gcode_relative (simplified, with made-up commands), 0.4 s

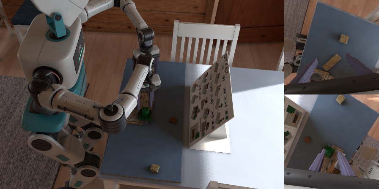R 428 -97 158, 0 1 -100, -97 -25 0, 45. L 429 207 75, 0 1 -100, 92 39 0, 108. Base. Camera 438 -1028 1224, -1 68 -73, 100 3 1

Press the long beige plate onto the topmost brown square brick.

T1 G91 G1 X42.0 Y-33.3 Z-19.2 A-0.1 B-0.1 C16.2 S45.5
T2 G91 G1 X6.1 Y-14.6 Z-5.1 A-0.3 B-0.1 C15.9 S107.6
